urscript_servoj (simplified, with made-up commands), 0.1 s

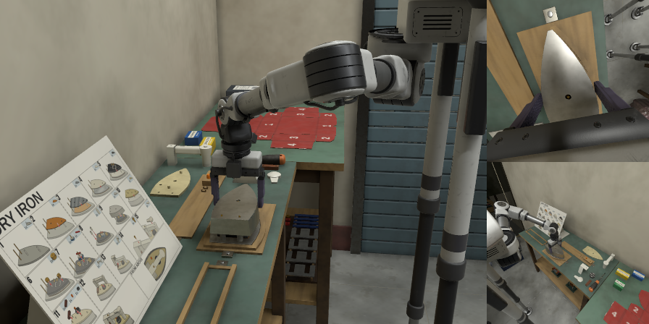R joints -73 105 107 131 89 68 35, 591 74 870, 0 0 -100, -100 1 0, 96. Torso joints 668. Base. Camera 361 1179 1399, 18 -92 -36, -98 -18 -3
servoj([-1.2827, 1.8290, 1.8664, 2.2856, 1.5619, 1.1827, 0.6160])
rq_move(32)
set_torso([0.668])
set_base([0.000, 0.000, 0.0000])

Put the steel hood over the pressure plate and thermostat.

servoj([-1.2713, 1.8086, 1.9009, 2.2780, 1.5980, 1.1689, 0.6053])
rq_move(53)
